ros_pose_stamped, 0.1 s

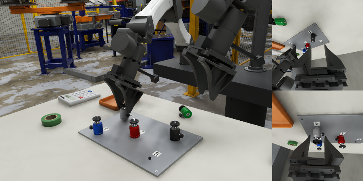R 585 -99 46, 52 1 -85, -1 100 1, 47. L 497 144 136, 47 -17 -87, 33 94 0, 44. Camera 973 473 354, -57 -75 -34, -78 62 -5
right_pose: {position: {x: 0.5848, y: -0.0994, z: 0.0459}, orientation: {x: -0.002, y: 0.963, z: 0.005, w: 0.271}}
right_gripper: {position: 0.0468}
left_pose: {position: {x: 0.4971, y: 0.1436, z: 0.1362}, orientation: {x: 0.163, y: 0.952, z: -0.046, w: 0.254}}
left_gripper: {position: 0.0438}

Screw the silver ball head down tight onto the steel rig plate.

right_pose: {position: {x: 0.5821, y: -0.1019, z: 0.0423}, orientation: {x: -0.217, y: 0.939, z: 0.066, w: 0.259}}
right_gripper: {position: 0.0467}
left_pose: {position: {x: 0.4972, y: 0.1435, z: 0.1361}, orientation: {x: 0.163, y: 0.952, z: -0.046, w: 0.254}}
